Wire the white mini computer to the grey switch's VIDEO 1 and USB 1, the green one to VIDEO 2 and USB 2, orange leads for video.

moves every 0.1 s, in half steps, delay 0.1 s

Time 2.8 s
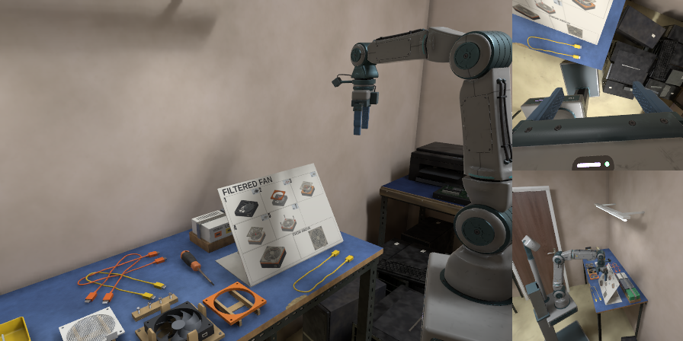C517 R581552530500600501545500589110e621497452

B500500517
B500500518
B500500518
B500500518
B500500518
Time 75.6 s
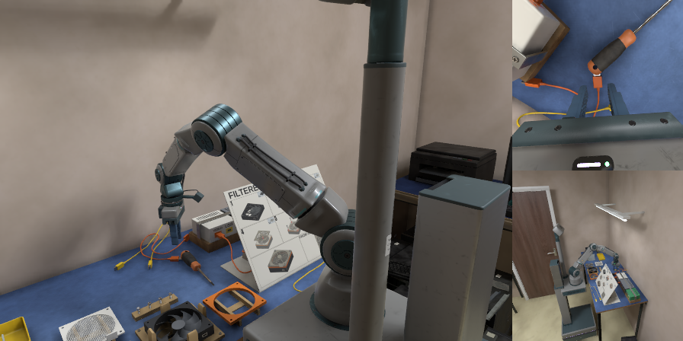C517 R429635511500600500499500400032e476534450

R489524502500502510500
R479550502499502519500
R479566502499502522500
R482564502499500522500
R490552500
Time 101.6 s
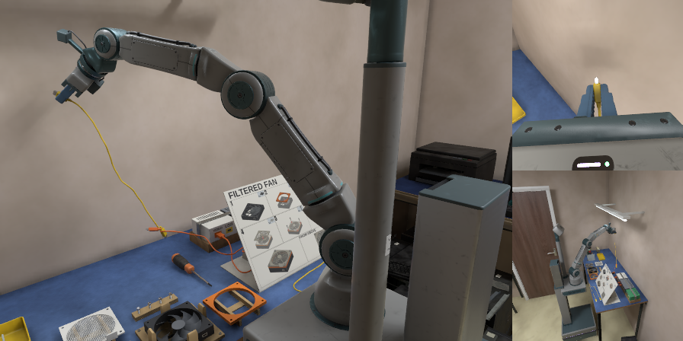C517 R369516485420553529504457590009e495514441

hold
hold
hold
hold
hold
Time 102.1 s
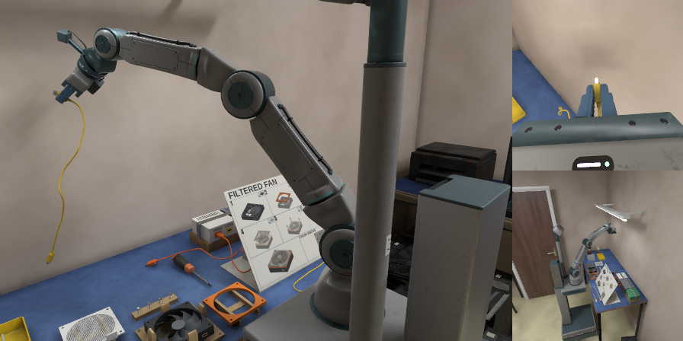C517 R369516485420553529504457590009e495514441

hold
hold
hold
hold
hold
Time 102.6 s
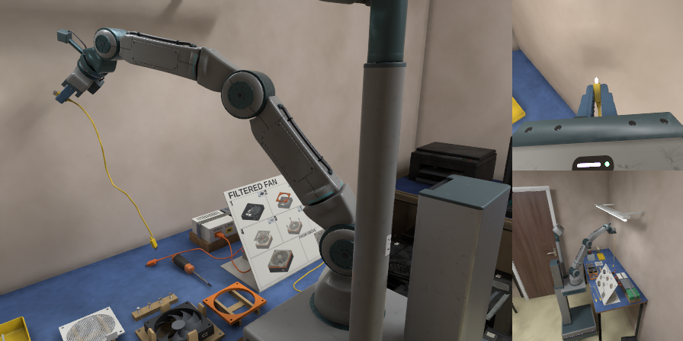C517 R369516485420553529504457590009e495514441

hold
hold
hold
hold
hold
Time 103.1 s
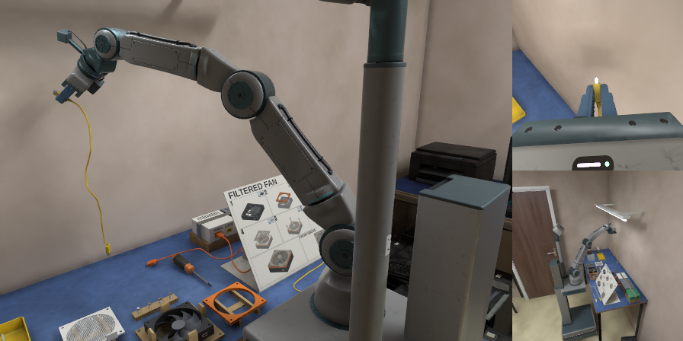C517 R369516485420553529504457590009e495514441

hold
hold
hold
hold
hold
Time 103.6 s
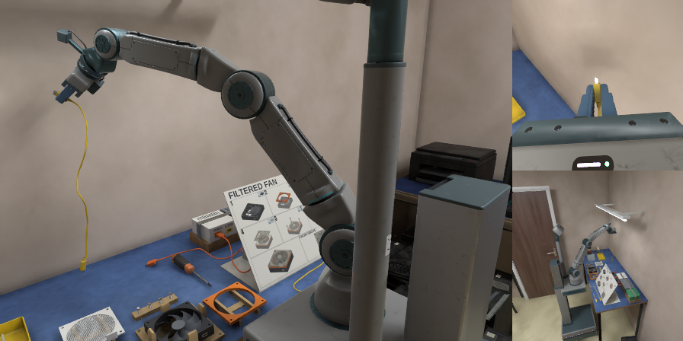C517 R369516485420553529504457590009e495514441

hold
hold
hold
hold
hold
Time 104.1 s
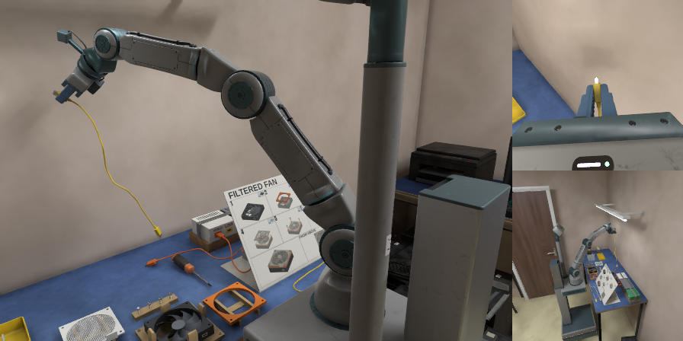C517 R369516485420553529504457590009e495514441

hold
hold
hold
hold
hold
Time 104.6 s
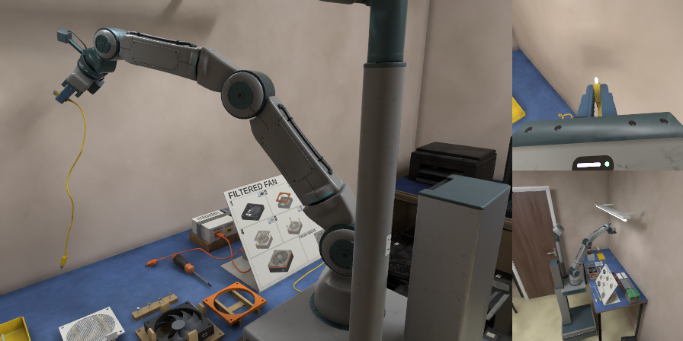C517 R369516485420553529504457590009e495514441

hold
hold
hold
hold
hold
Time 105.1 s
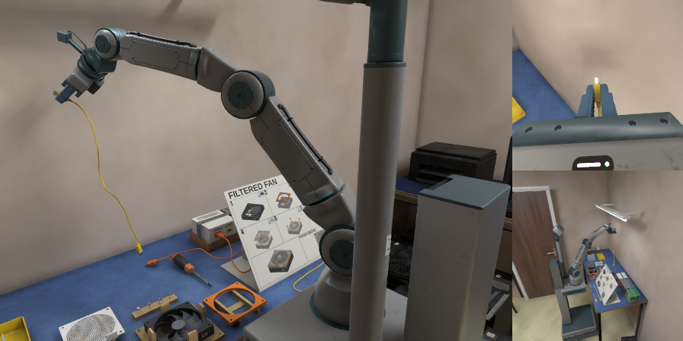C517 R369516485420553529504457590009e495514441

hold
hold
hold
hold
hold
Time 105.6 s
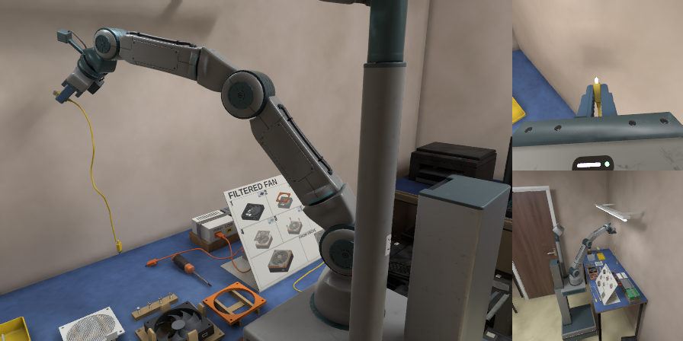C517 R369516485420553529504457590009e495514441

hold
hold
hold
hold
hold
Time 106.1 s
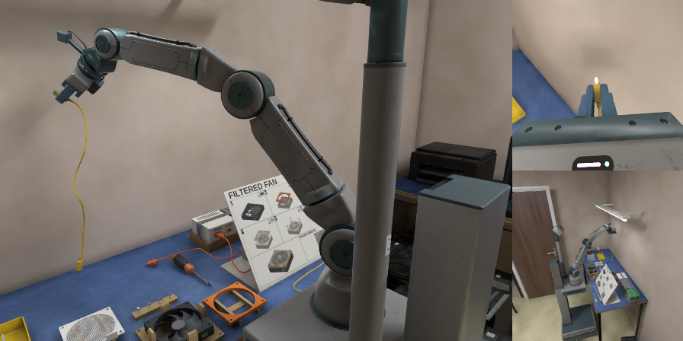C517 R369516485420553529504457590009e495514441

hold
hold
R493524478498498496500
R485550455497494490500
R478574441508482481500
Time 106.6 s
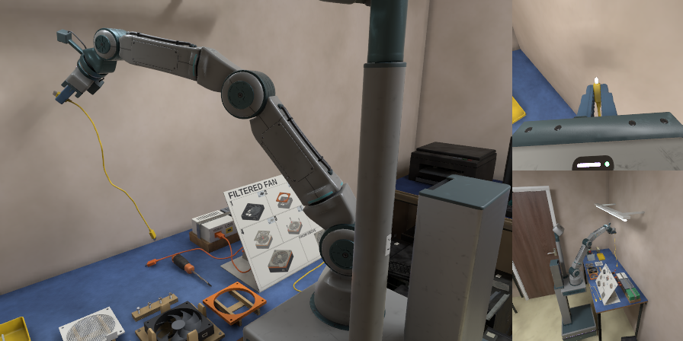C517 R369517484421554528503457590009e495514441

R475586438522470476500
R475596448531458473500
R476602458535450471500
R478604472538446471500
R478602482537444475500
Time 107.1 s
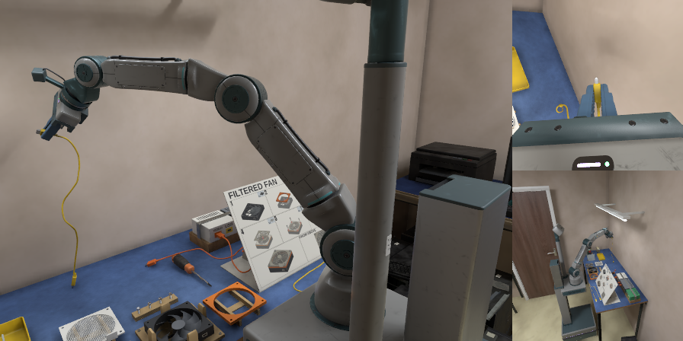C517 R363540470427566518468443576009e490517440

R480598493536442477500
R482596502535440478500
R484594506534438480500e464548531
R487596505532436483500
R493598503530434485500
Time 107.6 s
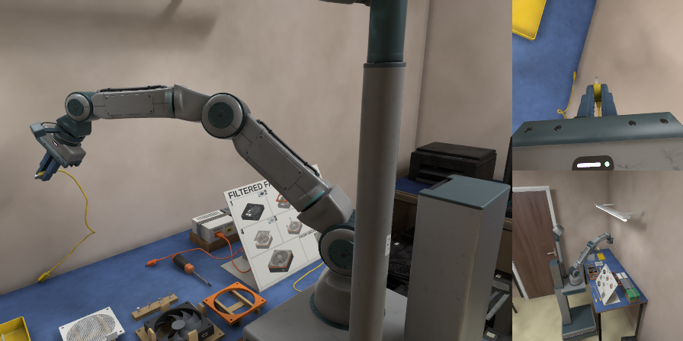C517 R357569468437578504424438519009e479531450

R499602502528434485500
R508604499525434489500
R516608494521436491500
R529608491516440492500
R538606488509448491500
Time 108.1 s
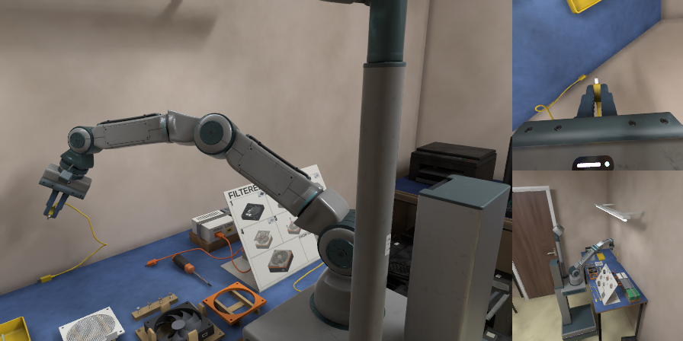C517 R358594468448585491422448464009e475540458

R546602486497466490500
R552598483488484486500
R554596482483494486500
R556598481483496486500
R556596481485496487500
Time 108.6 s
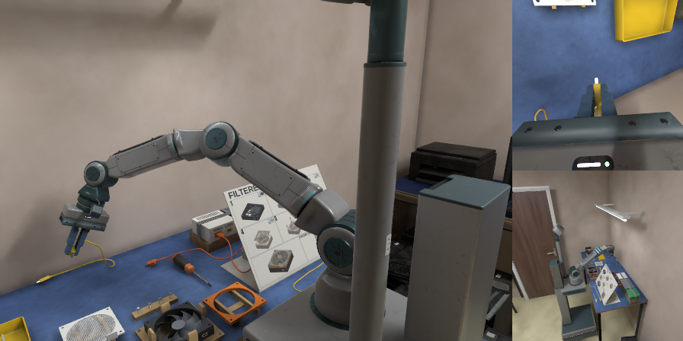C517 R370622464461589475430454446009e477547468

R553594481486494485500
R545582485490496490500
R537570489
R529550491
R521536495
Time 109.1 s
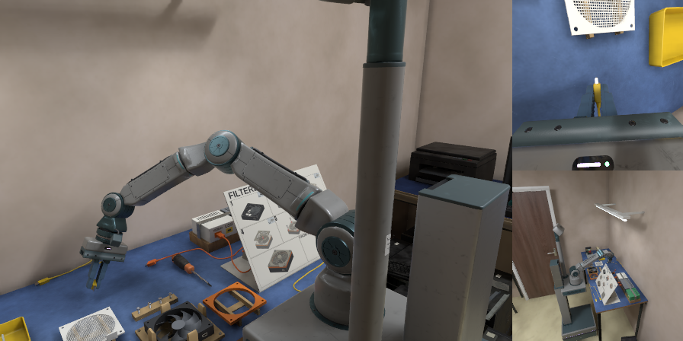C517 R382645460470589464427455448009e479554476

R508518499
R503506500500500500514
hold
hold
hold
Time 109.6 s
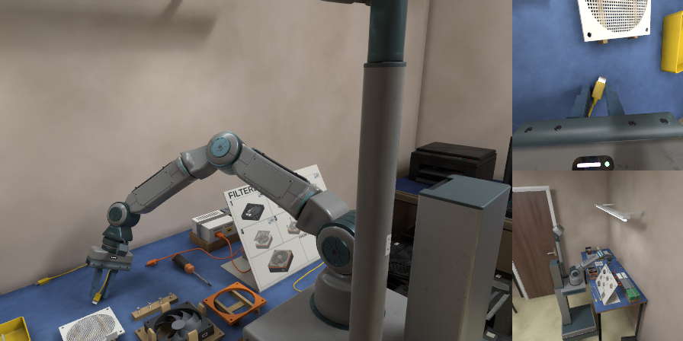C517 R385650459470589464427455448023e479555477

hold
hold
hold
R509474511
R517448524501504498500
R521432539505522496500
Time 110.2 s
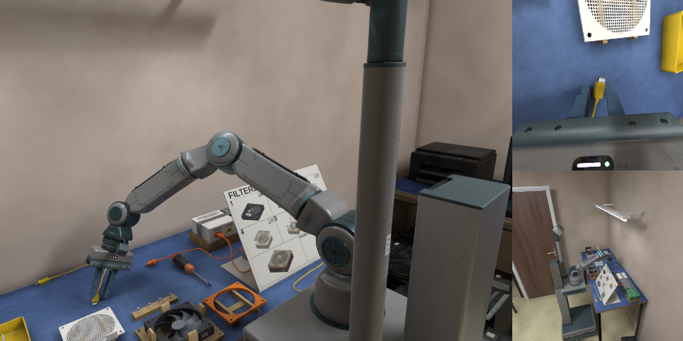C517 R385648459470589464427455448023e480553477

R518438547509544491510
R513450551509558487500
R511464550509566484500
R513476554509570484500e490454434
R516486553507570483500
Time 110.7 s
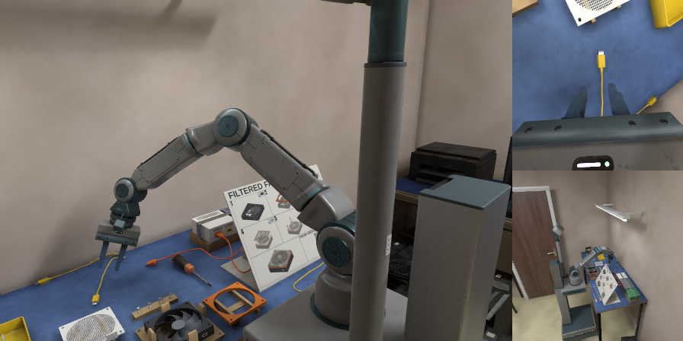C517 R390633473468593485407465484033e485535466

R520494551504568481500
R520500551502570480500
R520502551501570481500
R521506547498570482500
R522508548496570482500
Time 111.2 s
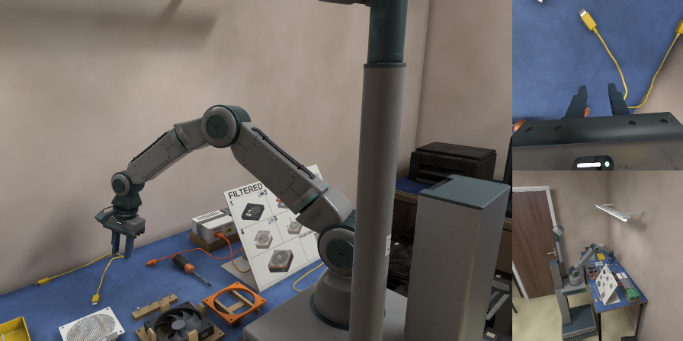C517 R395632486481598504412481543033e479535456

R524510549493570483500
R526510550490570483500
R527510551488568486500
R521510547490554490500
R516508536493538493500
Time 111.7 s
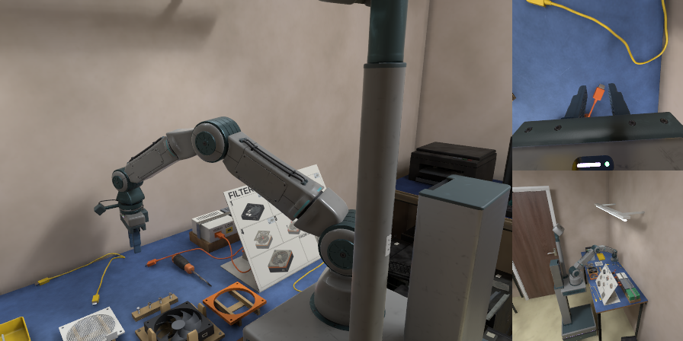C517 R401634500498600502453497588033e474543459

R509504519498520496500
hold
R500498500500500500500
hold
hold
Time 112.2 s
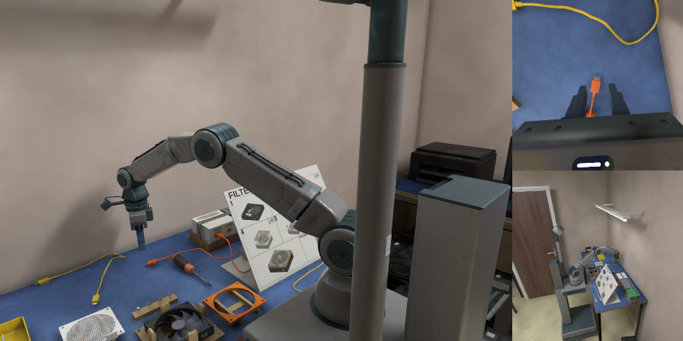C517 R403635503500600500465500594033e473545461

R513516502505512486500
R527530504509522470500
R529540504511528456500
R528540502511530454500
R522542501507528459500
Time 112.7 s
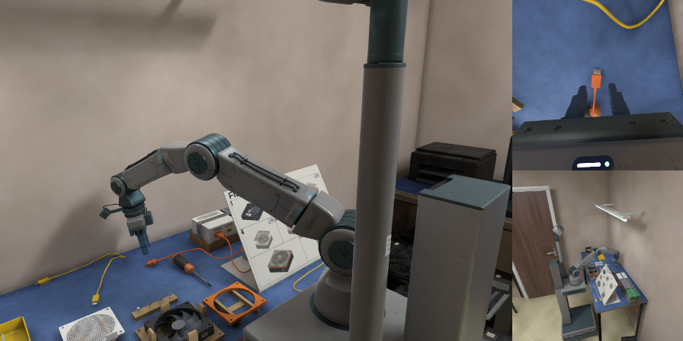C517 R408641504523597504480500598033e465560459

R517544500505522469500
R510540500503512482500
R506532499
R501520498
R500510500500498500467
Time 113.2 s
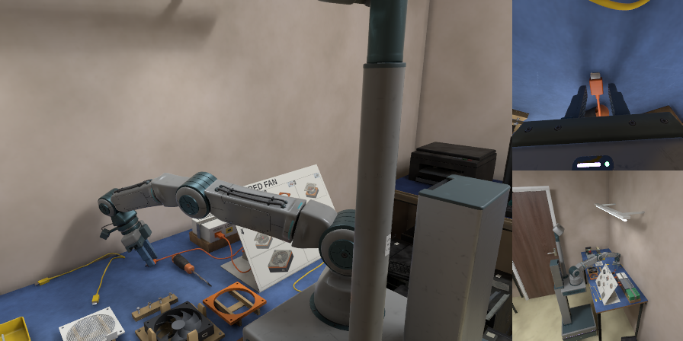C517 R411651503542591503494500600033e461578460

R500504500
hold
hold
hold
hold
R503472500
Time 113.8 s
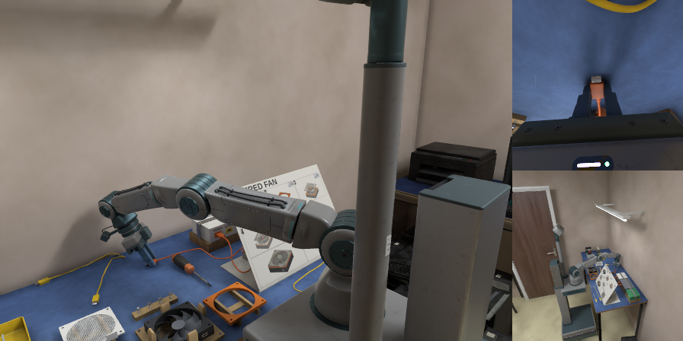C517 R411652504542591503493500600019e461578460

R509440501
R530420506500496503500
R557424513499492504500
R578436518498490506500
R591450523497490508500e553378484
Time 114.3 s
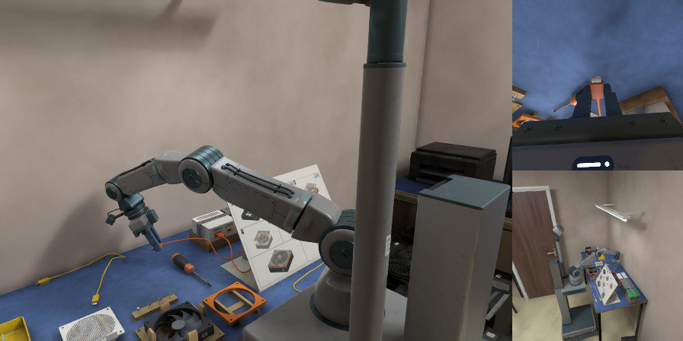C517 R419636505540592505489500599019e465560458

R595460526499492509500e558392487
R595464528499492509500e564408496
R596470534499496509500e565424505
R596478541497502510500e563438511
R592486546497510510500
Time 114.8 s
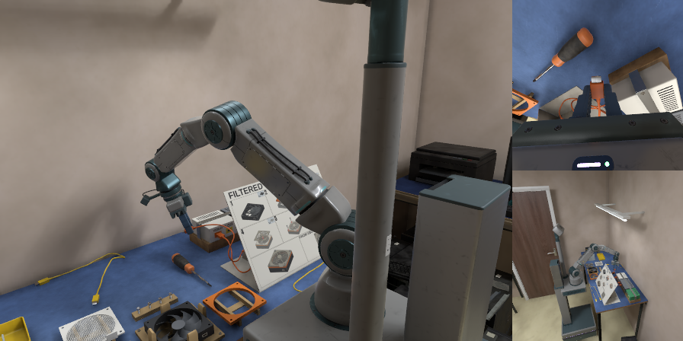C517 R446626514530595505484500599019e484529457

R592492550499514512500
R588500555499518512500
R587504557499520512500
R586508559499520512500
R586506561500520510500
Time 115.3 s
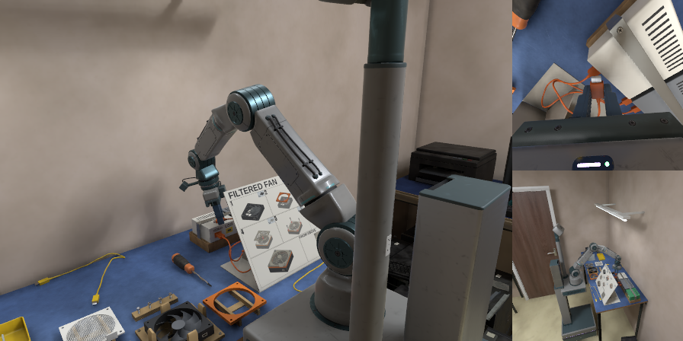C517 R468626527521598501498500600019e495524463

R586508561500522510500
R584508562501522508500
R586510561501522506500
R586512561501520506500
R585514563500520503500e527518541
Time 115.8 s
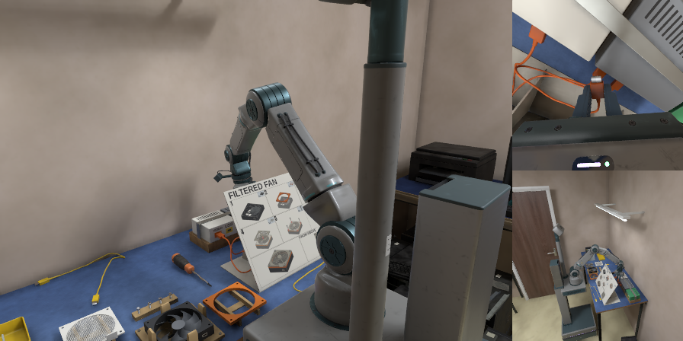C517 R491628543513599497517500598019e506523474

R585516563502518501500e523524543
R585520563500516500500
R585520563500520500500
R582522564500538500500
R578524560501558498500
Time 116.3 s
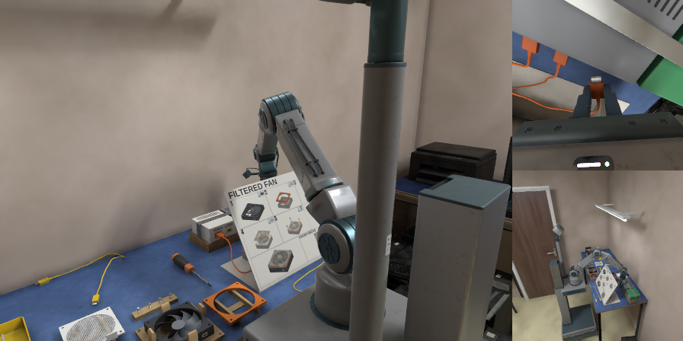C517 R513633560512599495536501593019e514530486

R569526551501570498500
R557524541501568498500
R534520529500542500500
R511514523
R501508513502502501500
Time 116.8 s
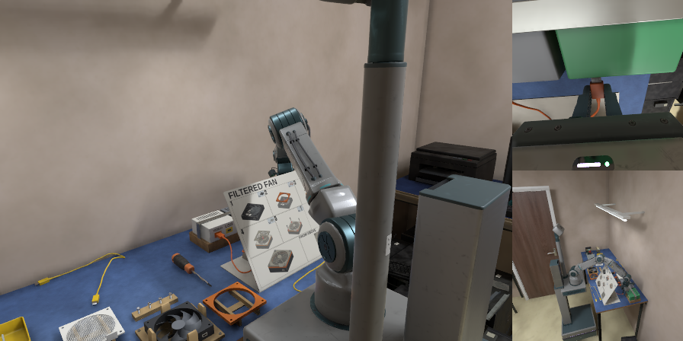C517 R527639572508599490576500565019e520544499

R498502506
hold
hold
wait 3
R498500499
hold
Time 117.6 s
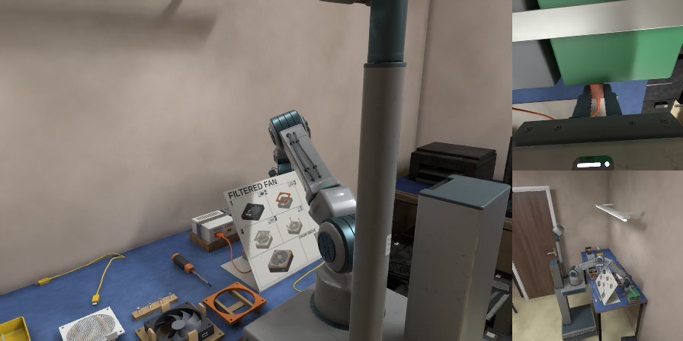C517 R527640573508599491576500565019e520544499

hold
hold
R498500503
R495500507502500501500
R494500508
R494500508
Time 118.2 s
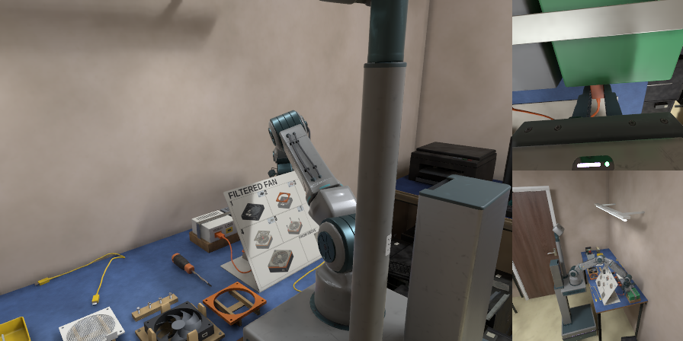C517 R526640574507599491576500565019e520545499

R491500509
R490500510
R488500514502500501500
R486500517503500502500
R486500517505500503500
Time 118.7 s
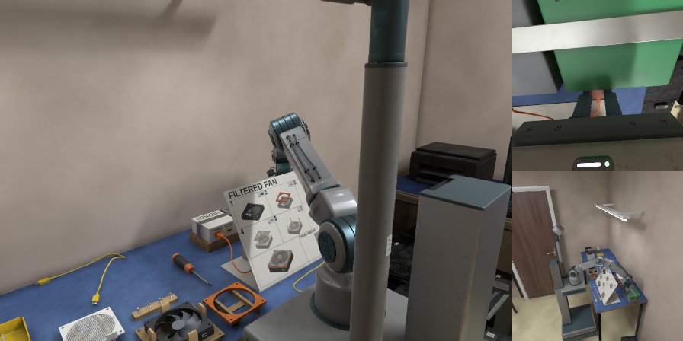C517 R525640575508599490576500565019e520547500

hold
R487500515
hold
hold
R486500517
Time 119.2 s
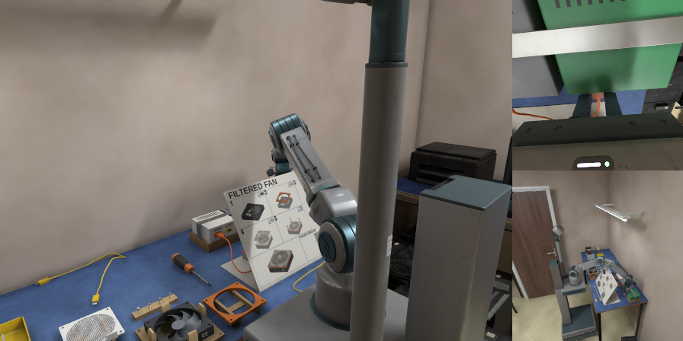C517 R525640575507599491576500565019e520547501

R481500521505500503500
R481500523507500505500
R479500527508500506500
R478500528
R476500527
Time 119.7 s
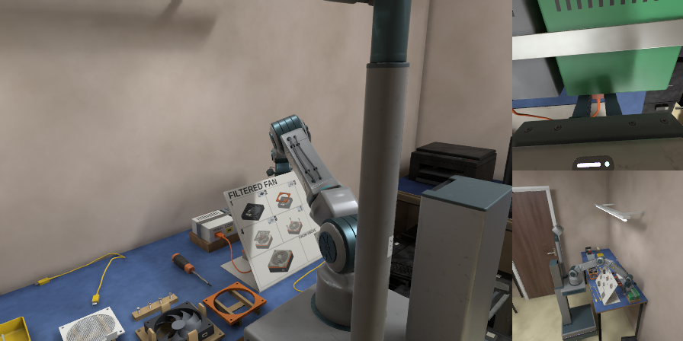C517 R525640576507599491576501565019e521548501

hold
R478500524
R489500512504500501500
R500500500501500498500
R502500497
R502500497
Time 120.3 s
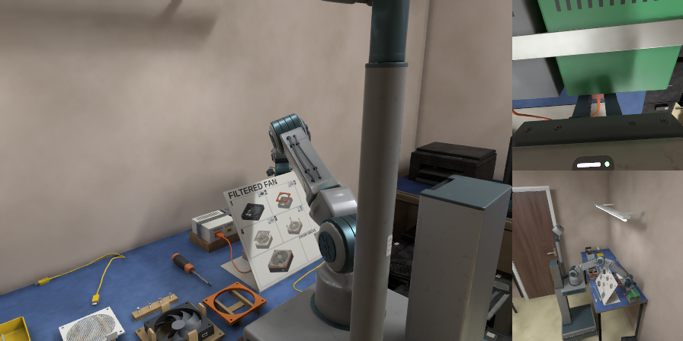C517 R525640576507599491576500565019e520547500

hold
R500500497
R500500497500500500513
R502500497
hold
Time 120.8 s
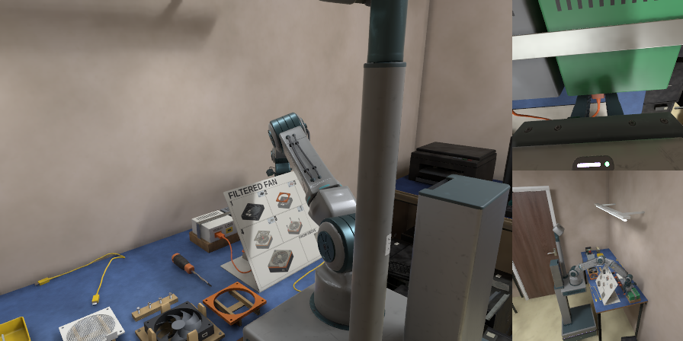C517 R525640576507599492576500565032e520546500

hold
R498494499
R497468498
R491438491500498500497
R466428476500490500500e481456464
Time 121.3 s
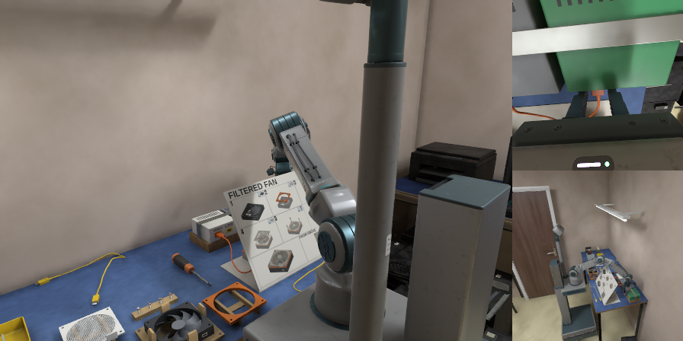C517 R525635575507599492576500565032e521542498

R437438458500482500500e468450452
R417458448500474500500e463454449
R412472445500466500500e464458450
R411484439500460500500e467462450
R409492435500458503500e470464449
